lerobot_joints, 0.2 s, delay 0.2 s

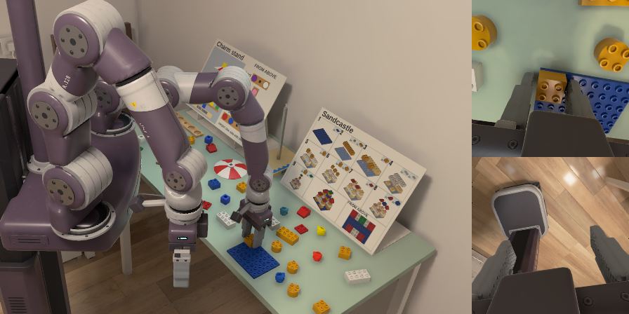R joints 24 -5 19 135 0 31 -24, 269 -283 319, -1 0 -100, 0 -100 0, 94. L joints -13 81 -12 97 1 15 45, 465 98 26, -2 0 -100, 56 -83 -1, 41. Torso joints 809. Base. Camera 286 -995 1057, 8 82 -56, 100 -5 7
{"right_j1.pos": 24.0, "right_j2.pos": -4.8, "right_j3.pos": 18.7, "right_j4.pos": 134.8, "right_j5.pos": -0.4, "right_j6.pos": 31.4, "right_j7.pos": -23.8, "right_grip.pos": 100, "left_j1.pos": -12.5, "left_j2.pos": 80.6, "left_j3.pos": -12.2, "left_j4.pos": 97.5, "left_j5.pos": 1.3, "left_j6.pos": 14.9, "left_j7.pos": 45.4, "left_grip.pos": 44, "t1.pos": 808.8, "forward.pos": 0.0, "left.pos": 0.0, "turn_left.pos": 0.0}

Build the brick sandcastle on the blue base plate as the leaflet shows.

{"right_j1.pos": 24.0, "right_j2.pos": -4.8, "right_j3.pos": 18.7, "right_j4.pos": 134.8, "right_j5.pos": -0.4, "right_j6.pos": 31.4, "right_j7.pos": -23.8, "right_grip.pos": 100, "left_j1.pos": -12.4, "left_j2.pos": 73.3, "left_j3.pos": -12.6, "left_j4.pos": 102.3, "left_j5.pos": 0.6, "left_j6.pos": 17.9, "left_j7.pos": 37.9, "left_grip.pos": 47, "t1.pos": 808.8, "forward.pos": -0.1, "left.pos": 0.0, "turn_left.pos": 0.0}
